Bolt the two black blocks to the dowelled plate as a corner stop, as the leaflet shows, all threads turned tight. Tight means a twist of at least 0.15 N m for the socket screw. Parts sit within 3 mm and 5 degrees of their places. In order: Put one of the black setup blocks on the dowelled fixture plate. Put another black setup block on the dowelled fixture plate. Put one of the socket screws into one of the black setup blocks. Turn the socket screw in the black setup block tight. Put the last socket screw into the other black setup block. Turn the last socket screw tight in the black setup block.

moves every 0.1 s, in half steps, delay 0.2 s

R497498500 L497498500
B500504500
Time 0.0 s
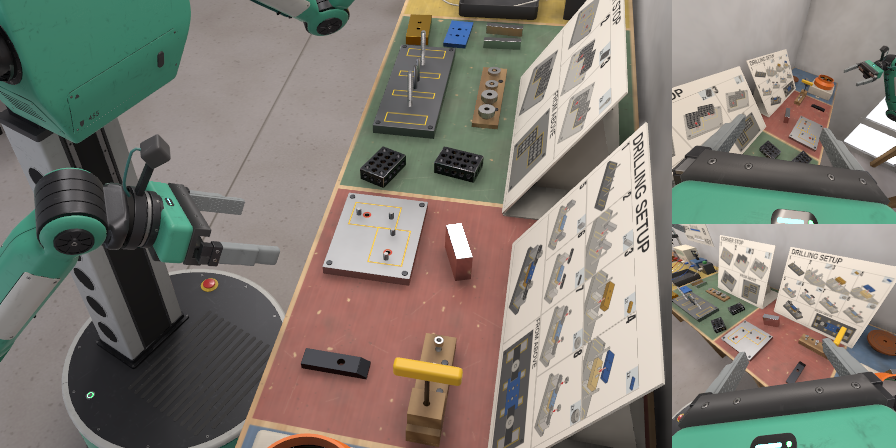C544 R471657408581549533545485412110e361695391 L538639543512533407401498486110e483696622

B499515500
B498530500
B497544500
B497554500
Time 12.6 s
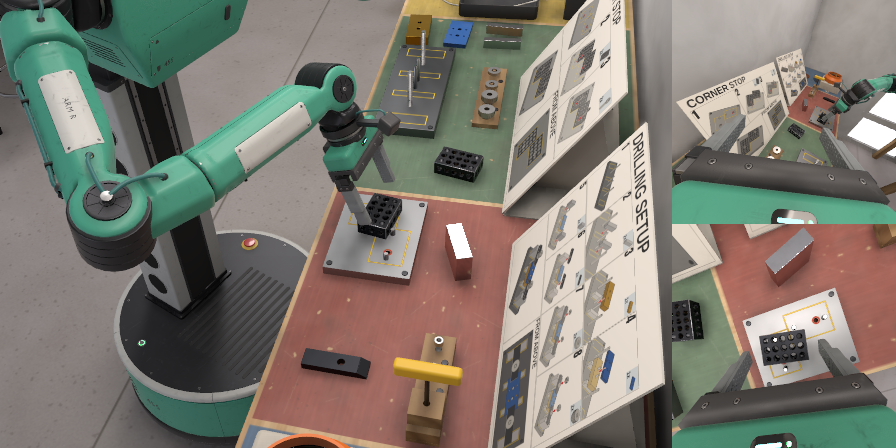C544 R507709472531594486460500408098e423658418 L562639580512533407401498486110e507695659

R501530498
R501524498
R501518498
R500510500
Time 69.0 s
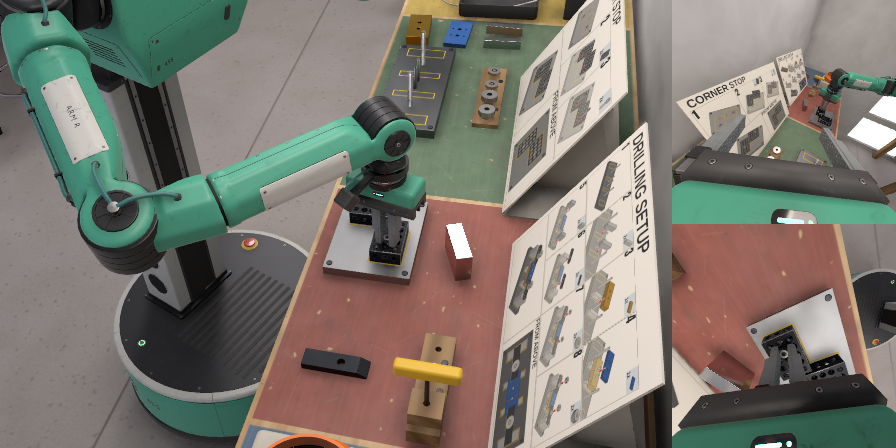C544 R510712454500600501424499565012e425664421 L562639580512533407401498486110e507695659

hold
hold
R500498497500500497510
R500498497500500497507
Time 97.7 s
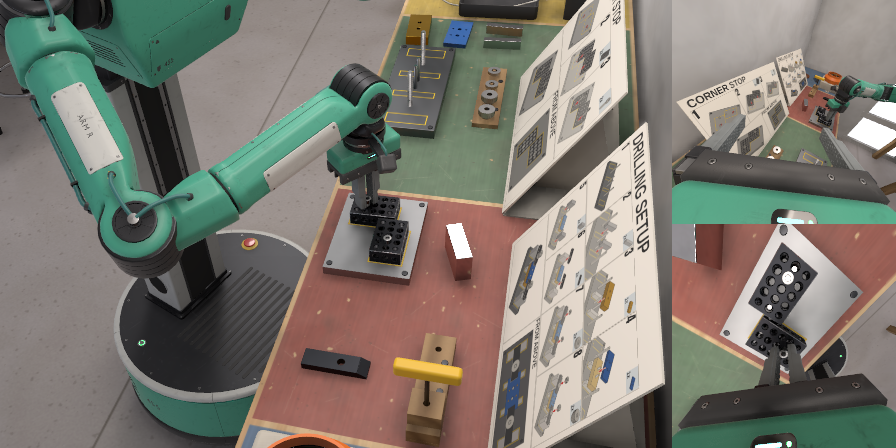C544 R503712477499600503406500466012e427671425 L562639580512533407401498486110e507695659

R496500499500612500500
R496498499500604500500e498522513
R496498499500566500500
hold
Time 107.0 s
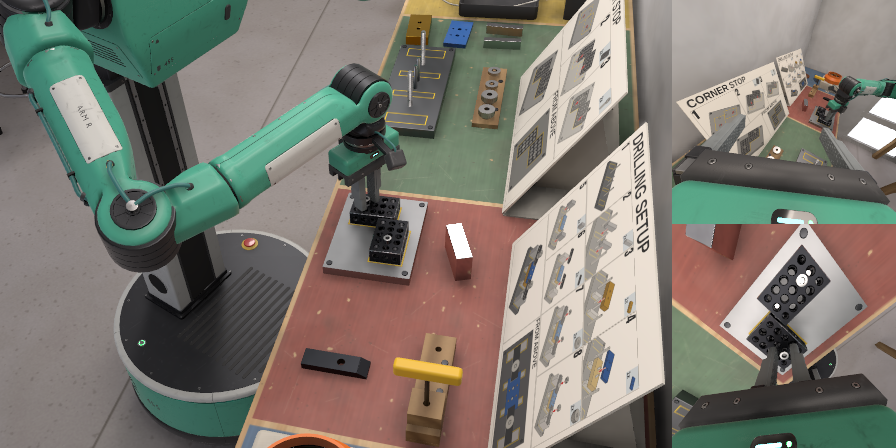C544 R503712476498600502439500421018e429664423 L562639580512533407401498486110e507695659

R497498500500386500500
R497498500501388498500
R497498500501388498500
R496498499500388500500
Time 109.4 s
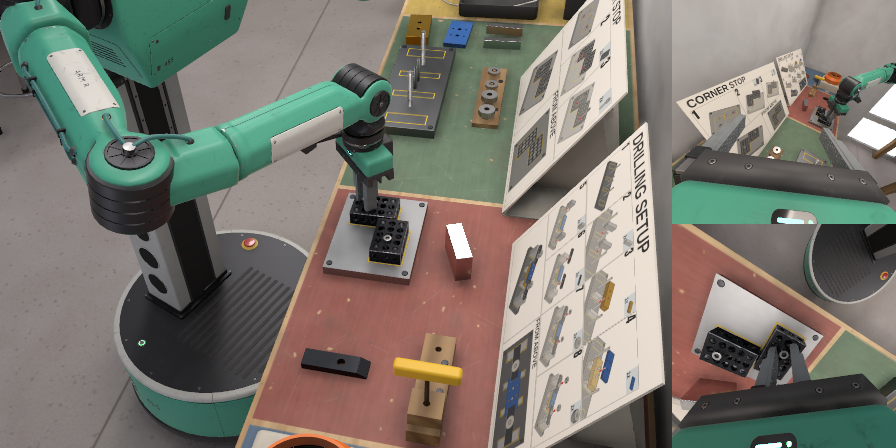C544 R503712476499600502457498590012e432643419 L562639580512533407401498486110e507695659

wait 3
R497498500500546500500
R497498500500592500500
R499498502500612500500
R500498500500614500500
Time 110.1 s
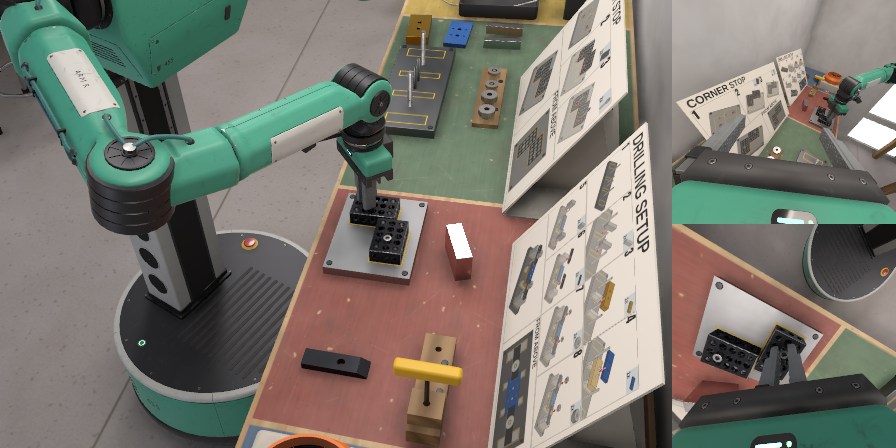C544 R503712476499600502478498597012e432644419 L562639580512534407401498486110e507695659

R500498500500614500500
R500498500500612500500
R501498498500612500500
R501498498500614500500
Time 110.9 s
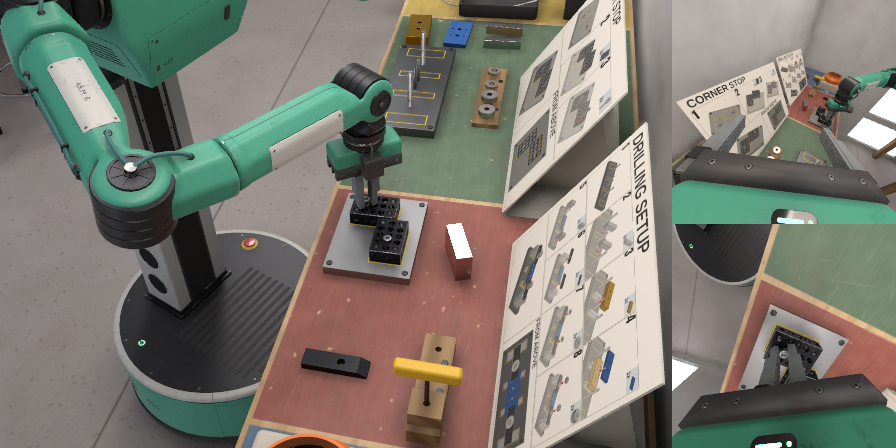C544 R502712476498600501599502513012e431652420 L562639580512533407401498486110e507695659

R501498496498612499500
R501498496498612499500
R501498496498614499500
R501498496498614499500e496514502
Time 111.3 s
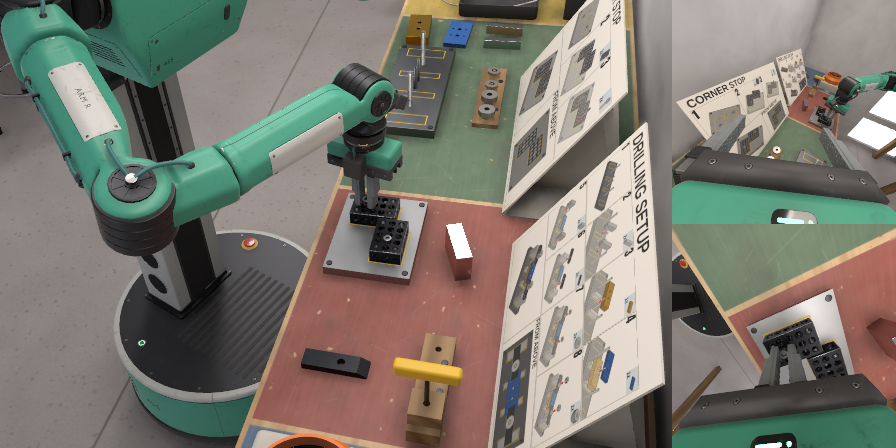C544 R502712477498600502577503436012e430656421 L562639580512533407401498486110e507695659

R499498494498614499500
R499498494498614499500
R499498494500614500500
R499496494500614500500
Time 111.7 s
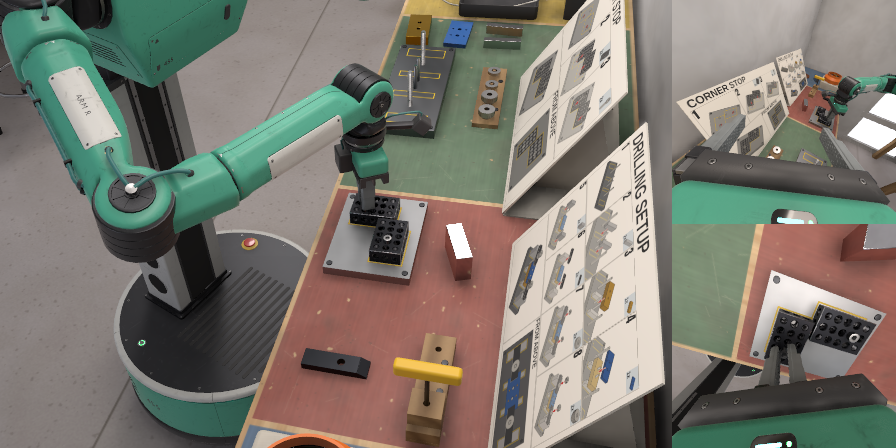C544 R502712477498600502504502400012e429660422 L562639580512533407401498486110e507695659

R499496494498614499500
R498496496498614499500
R498496496500614500500
R498496496500614500500e499520509
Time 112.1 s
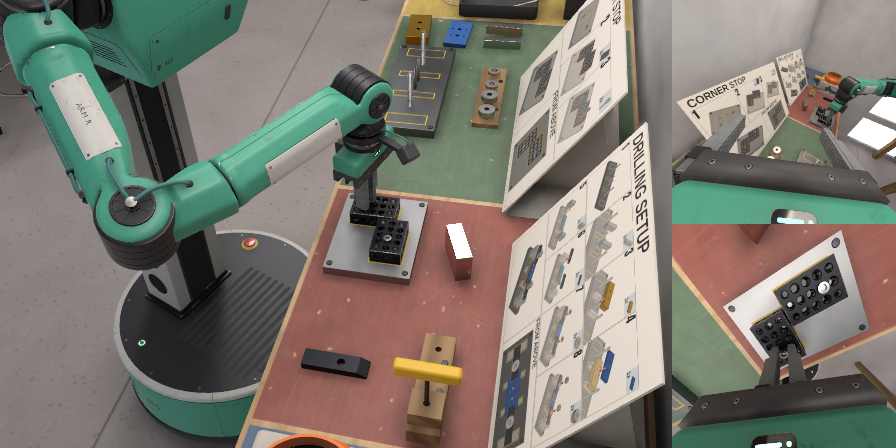C544 R502712477498600502429501430012e428666423 L562639580512533407401498486110e507695659

R498496496499614502500
R498496496499612502500
R498496496500612500500
R498496496500606500500
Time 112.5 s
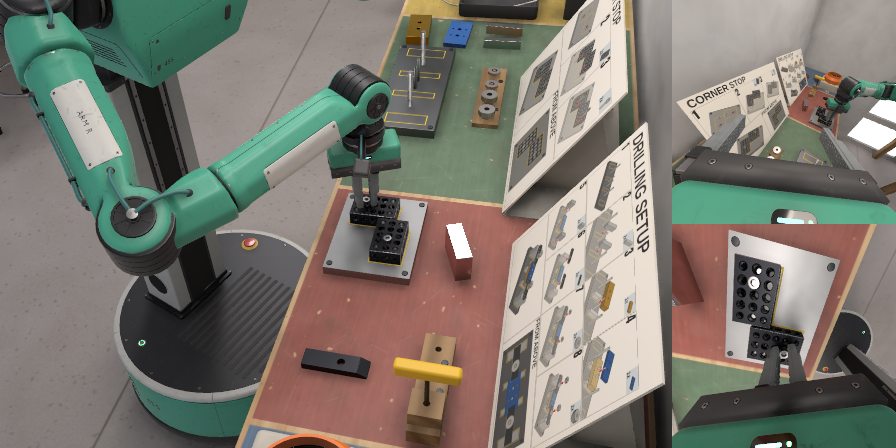C544 R502712477499600502400499506012e427671426 L562639580512533407401498486110e507695659

R498496496500568500500
R498496496500526500500
hold
hold
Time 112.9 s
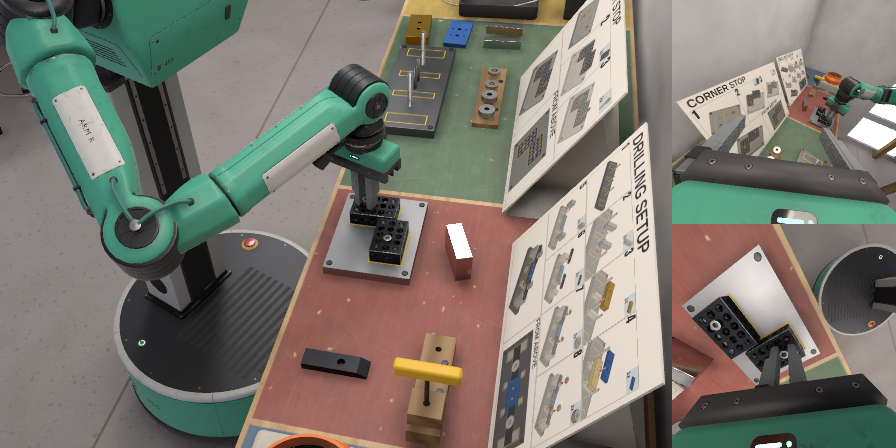C544 R502712477499600502421498561012e427675428 L562639580512533407401498486110e507695659

R497496498500500500510
R497496498500500500507
hold
R498498499
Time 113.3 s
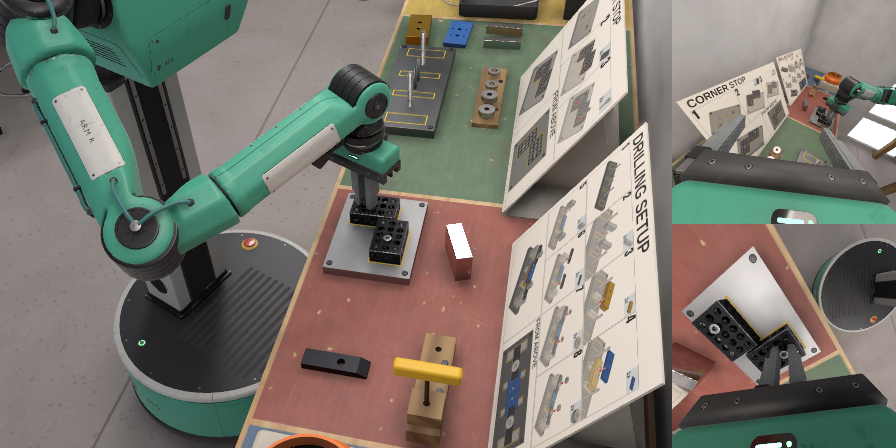C544 R502712477499600502422498562021e427675428 L562639580512533407401498486110e507695659

R500498500500492500500
R497498500500452500500
R497498500498410499500
R498498499498390499500
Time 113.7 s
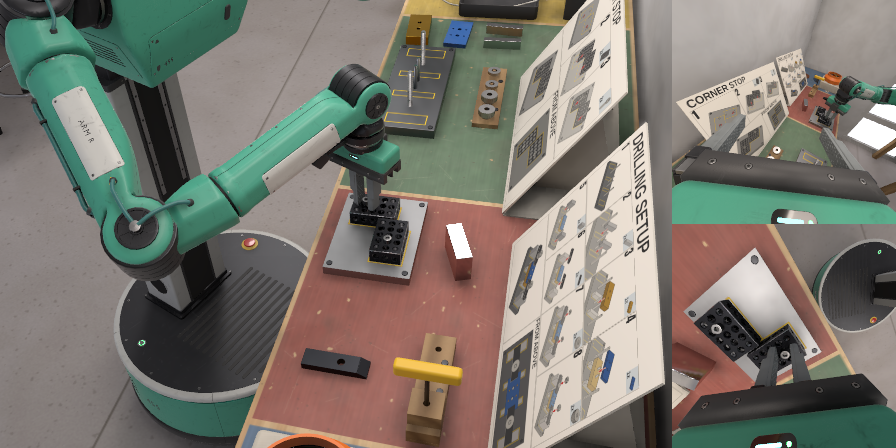C544 R503712477499600502418498557019e427674427 L562639580512533407401498486110e507695659

R498498499500388500500
R497498498500388500500
R498498499501386498500
R498498499501386498500
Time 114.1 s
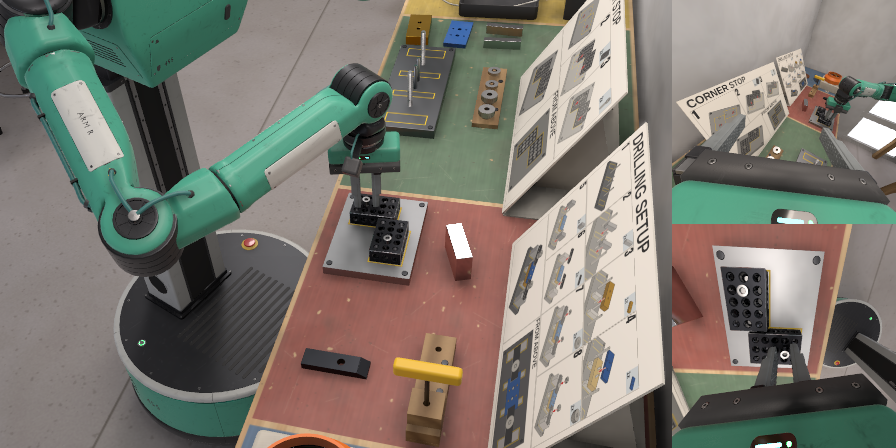C544 R503712476498600502402499482019e428668424 L562639580512533407401498486110e507695659

R497498500498388499500
R497498500498388499500
R497498500501386498500
R496498499500386500500
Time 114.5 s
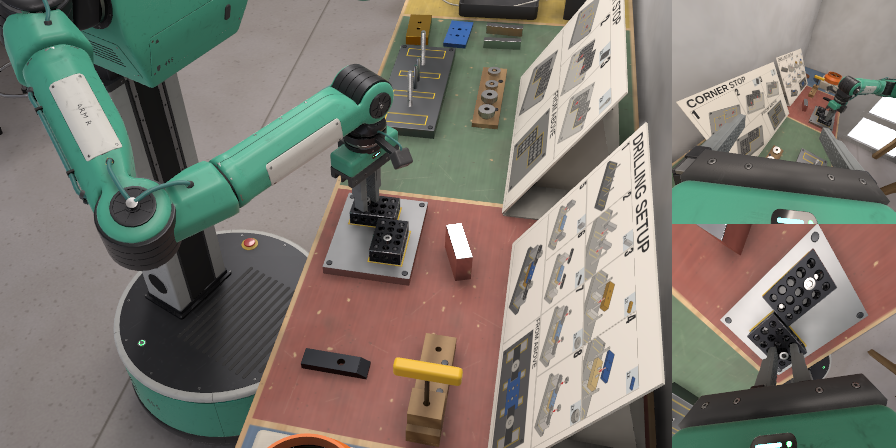C544 R503712476498600501447500415019e429662422 L562639580512533407401498486110e507695659

R497498500500388500500
R497498500500388500500
R498498499501386498500
R498498499501386498500
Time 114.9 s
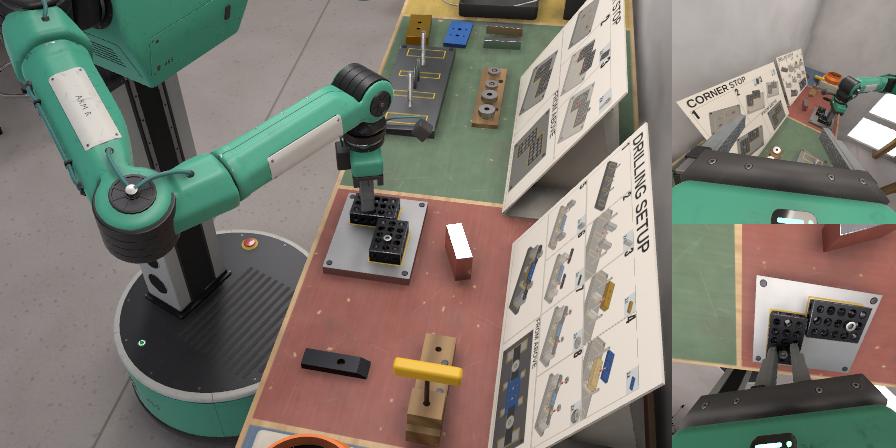C544 R503712476498600501527502404019e430657421 L562639580512533407401498486110e507695659

R496498499500386500500
R497498500500388500500
R497500500500388500500
R498498499501386498500
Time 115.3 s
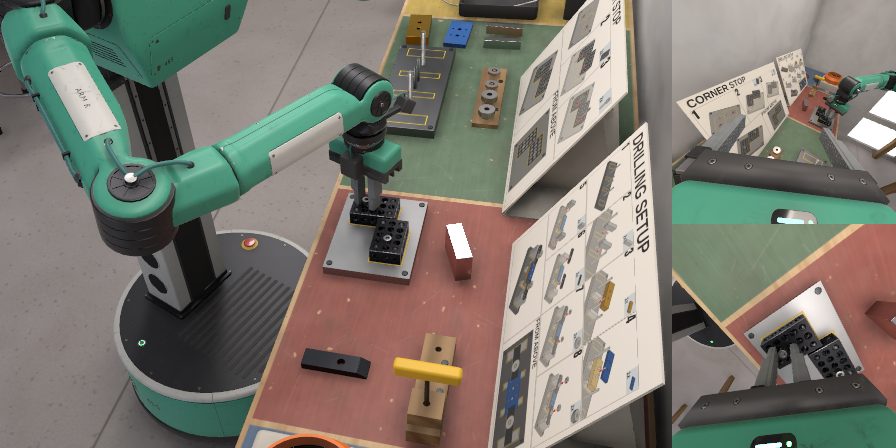C544 R503712476498600501590502456019e431652420 L562639580512533407401498486110e507695659

R496498499501386498500
R496498499500388500500
R497498500500388500500
R499498502500386500500
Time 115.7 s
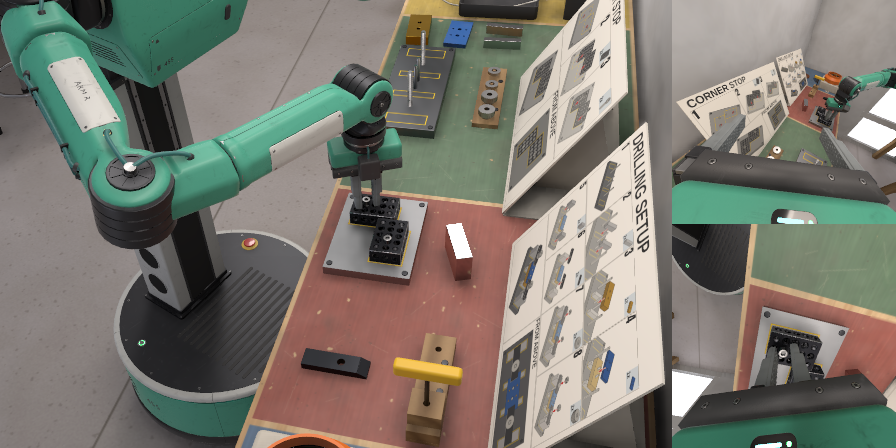C544 R503712476499600501593501536019e431649419 L562639580512533407401498486110e507695659

R497498500498386499500
R497498500500388500500
R497498500500388500500
R496498502500386500500
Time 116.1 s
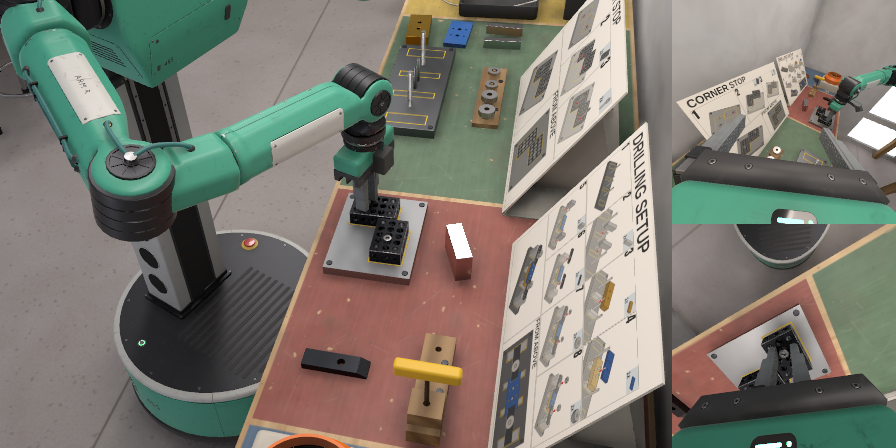C544 R503712476499600501536499593019e432645419 L562639580512533407401498486110e507695659

R496498502501394498500
R497498500501434498500
R496498499500476500500
hold
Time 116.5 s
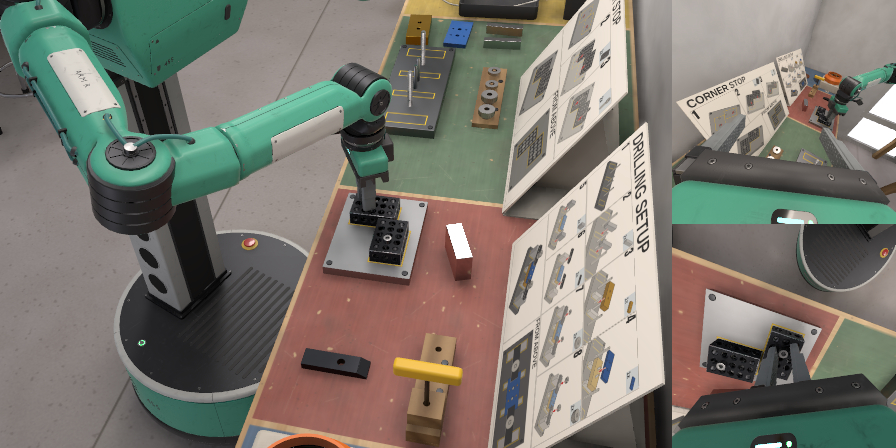C544 R503712477499600502460498592019e432643419 L562639580512533407401498486110e507695659

R497500500500500500481
R498500499
hold
hold
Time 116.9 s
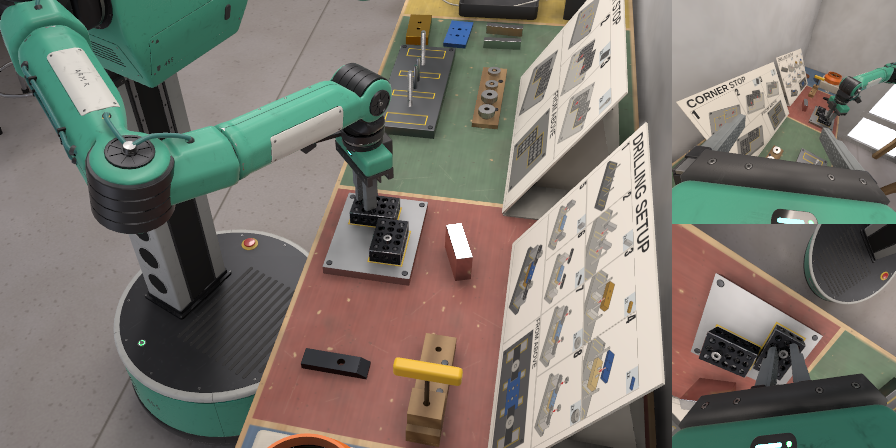C544 R503712476499600502456498590012e432643419 L562639580512534407401498486110e507695659

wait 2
R497498500500546500500
R497498500500592500500
R499498502500612500500
R500498500500612500500
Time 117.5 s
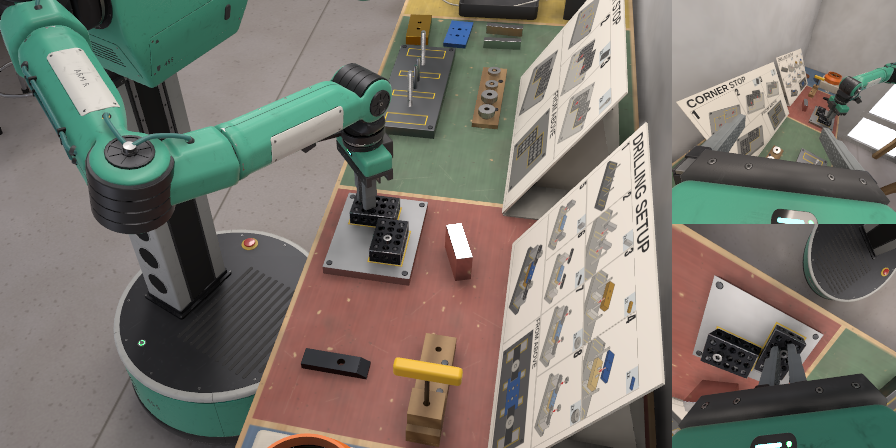C544 R503712476499600501478498597012e432644419 L562639580512534407401498486110e507695659

R500498500500612500500
R500498500500614500500
R500498500501614498500
R501498498501612498500
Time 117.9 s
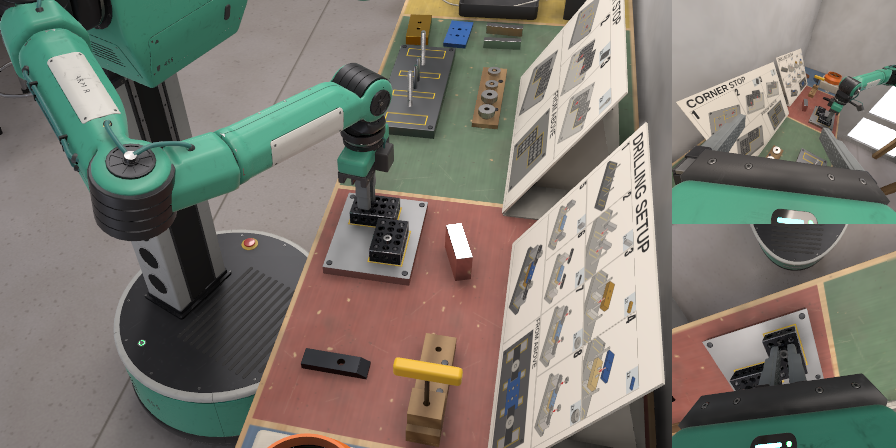C544 R503712476498600501556500583012e432648420 L562639580512533407401498486110e507695659

R501498498500612500500
R501498498500614500500
R502498497498614499500
R502498497498614499500
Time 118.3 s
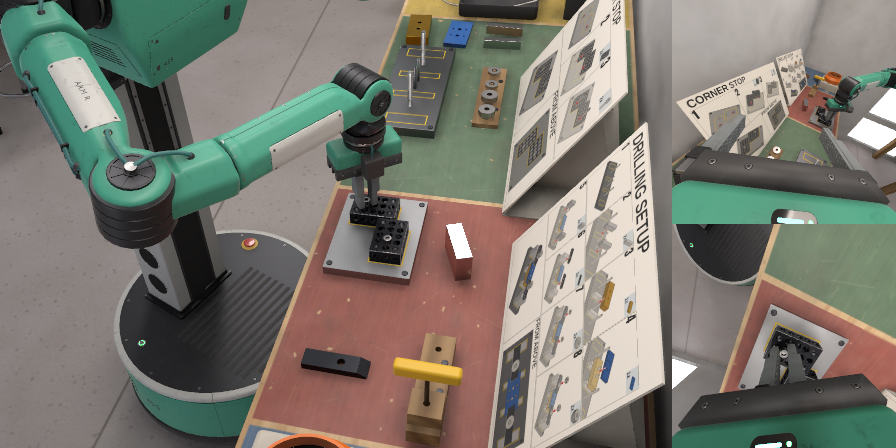C544 R502712476498600501599502514012e431652420 L562639580512533407401498486110e507695659

R501498496500614497500
R501498496500614497500e496514502
R501498496500614500500
R501498496500612500500
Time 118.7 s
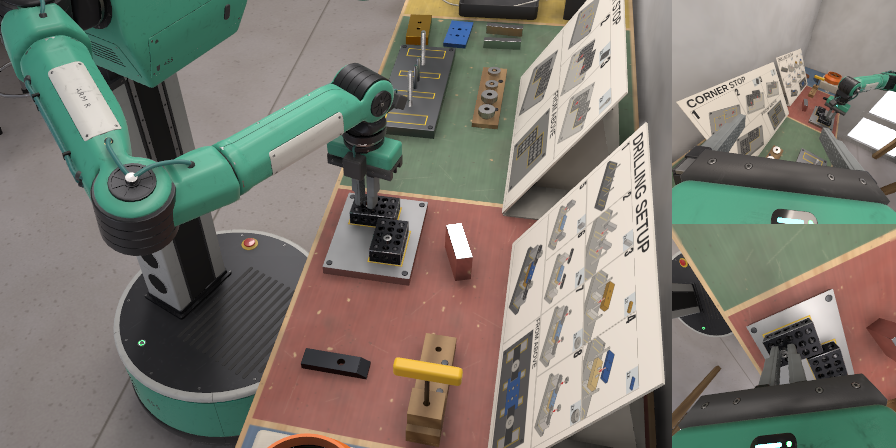C544 R502712476498600501577503436012e430655421 L562639580512533407401498486110e507695659

R501498496498612499500
R499498494498614499500
R499498494498614499500
R499498494500614500500
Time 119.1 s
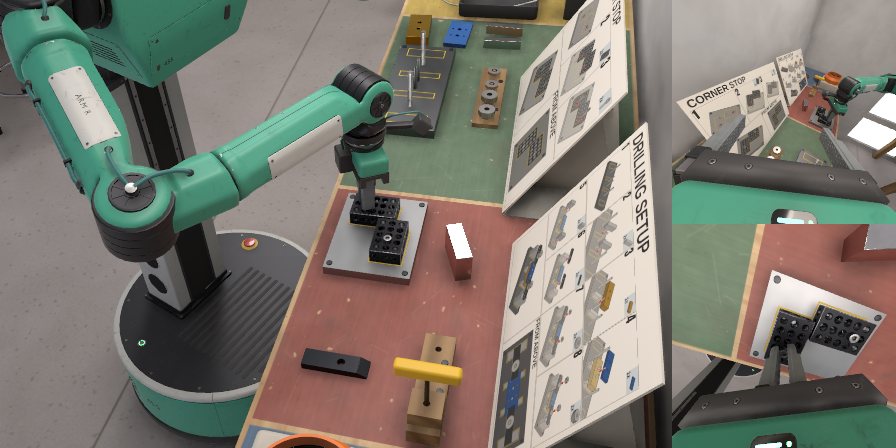C544 R502712477498600502505502400012e429660422 L562639580512533407401498486110e507695659

R499496494500614500500
R498496496500614500500e498518506
R498496496498614499500
R498496496499614502500
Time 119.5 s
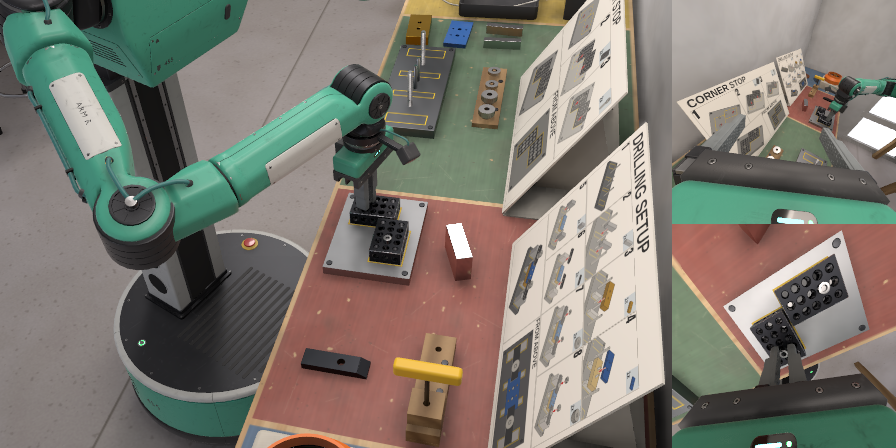C544 R502712477498600503429501429012e428665423 L562639580512533407401498486110e507695659

R498496496499614502500
R498496496500614500500
R498496496500614500500
R498496496500606500500
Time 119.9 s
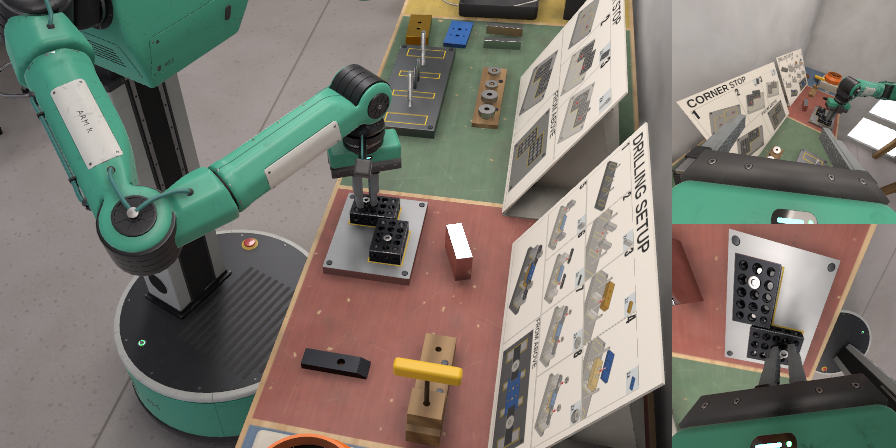C544 R502712477499600502400499505012e427671425 L562639580512533407401498486110e507695659

R498496496500566500500
R498496496500524500500
hold
hold
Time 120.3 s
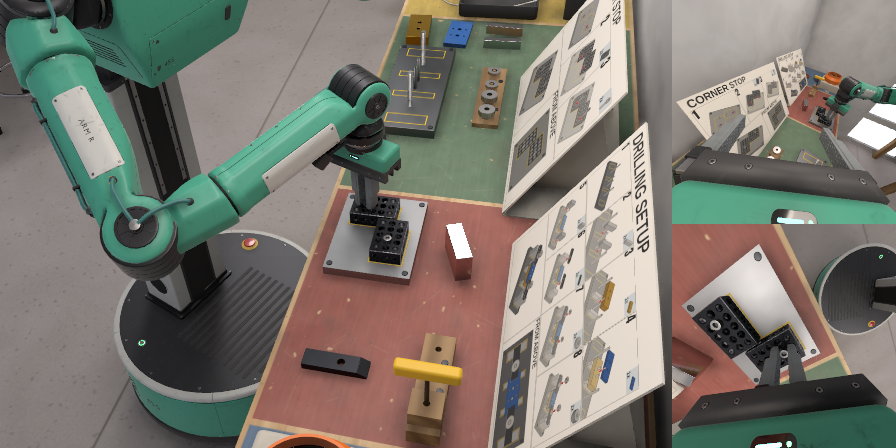C544 R502712477499600502421498561012e427675427 L562639580512533407401498486110e507695659

R497496498499500502510
R497496498499500502507
hold
hold
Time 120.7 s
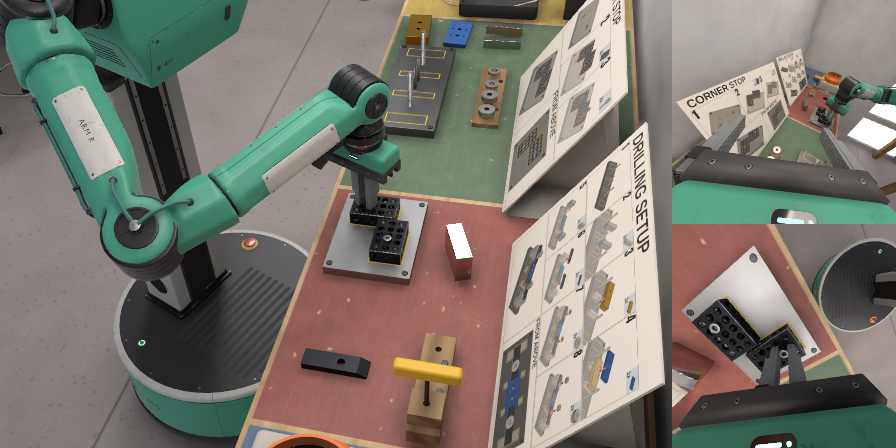C544 R502712477499600502421498562022e427675427 L562639580512533407401498486110e507695659

R497498500500492500500
R498498499500454497500
R498498499500412497500
R498498499500390500500
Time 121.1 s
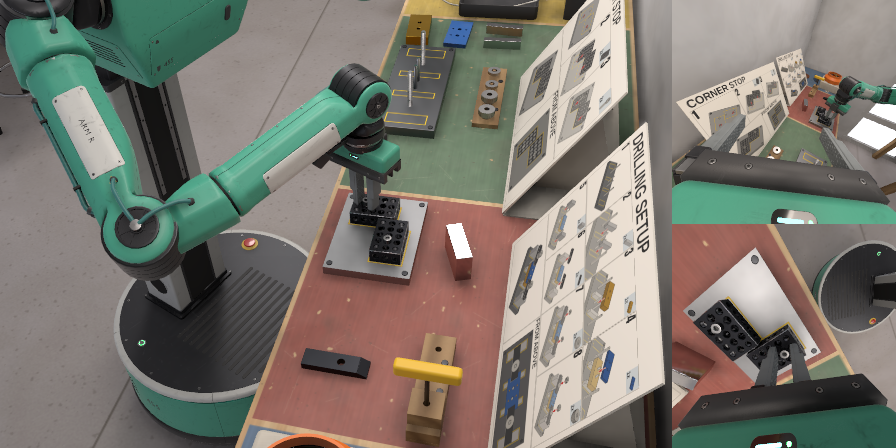C544 R502712477499600502418498557019e427674427 L562639580512533407401498486110e507696659

R498498499500386500500
R498498499498386499500
R498498499498388499500
R497498500500388500500
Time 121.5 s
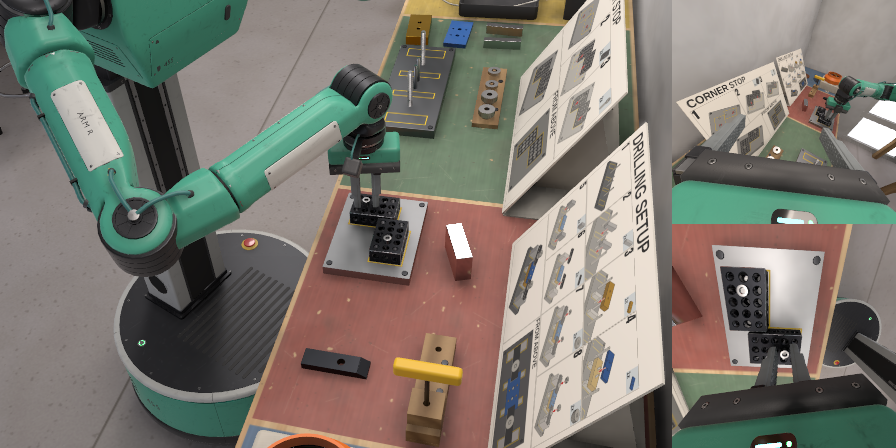C544 R503712476499600502402499481019e428667424 L562639580512533407401498486110e507696659

R497498500500388500500
R496498499501386498500
R498498499501386498500
R497498500500386500500
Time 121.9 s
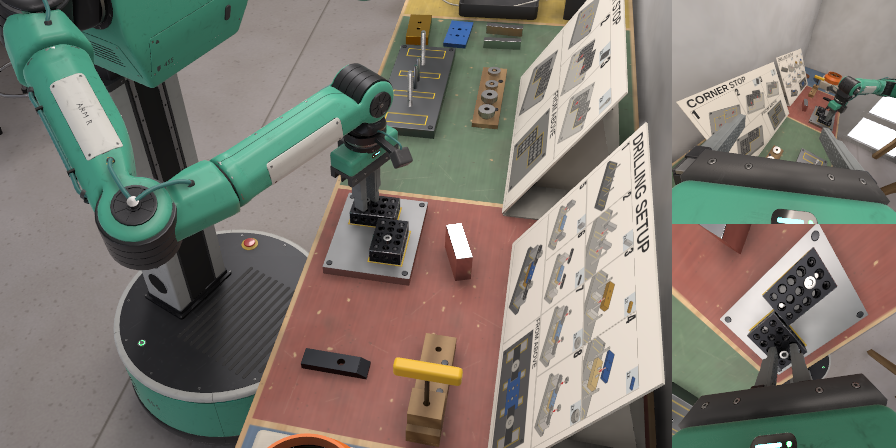C544 R503712476498600502447500415019e429662422 L562639580512533407401498486110e507696659

R497498500498388499500
R497498500500388500500
R497498500500386500500
R498498499501386498500
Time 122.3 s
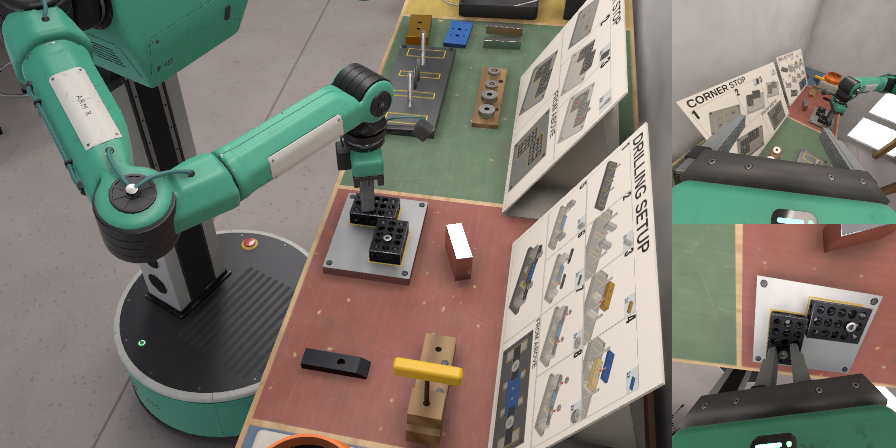C544 R503712476498600501527501404019e430657421 L562639580512533407401498486110e507696659

R497498498501388498500
R496498499500388500500
R497498500500386500500
R499498502500386500500
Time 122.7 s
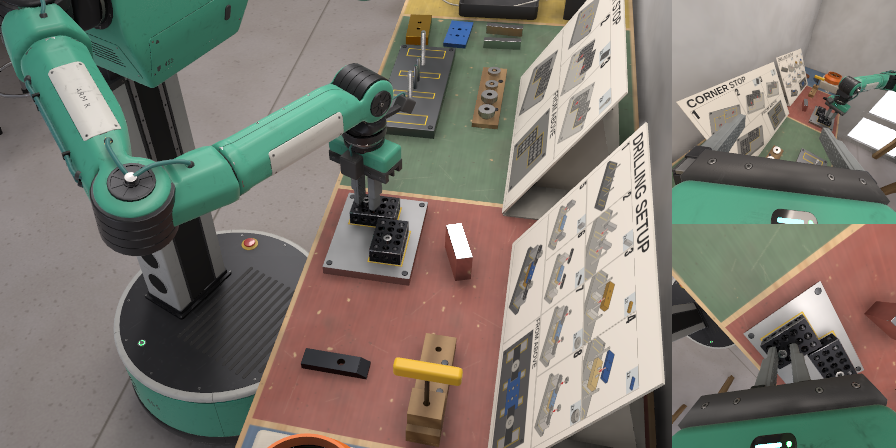C544 R503712476498600501590502455019e431652420 L562639580512533407401498486110e507696659

R497500500500388500500
R497498498500388500500
R496498499500386500500
R497498500501386498500
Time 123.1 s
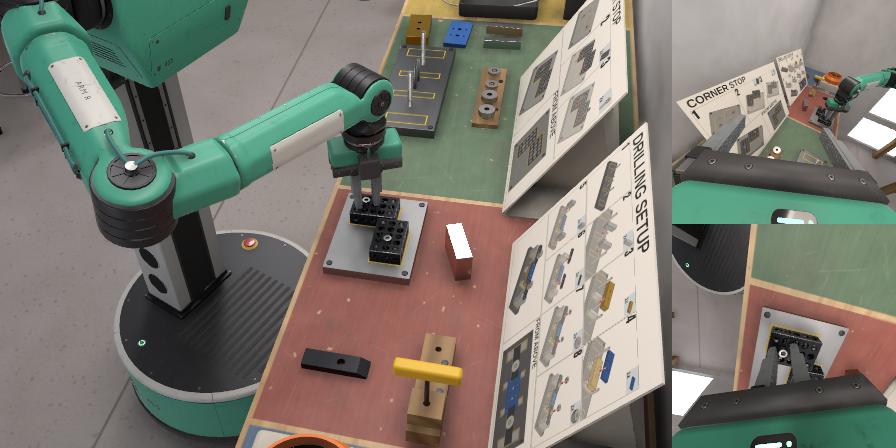C544 R503712476499600501593501536019e432648419 L562639580512533407401498486110e507696659

R497498500501388498500
R497498500500388500500
R497498500500386500500
R496498502500386500500
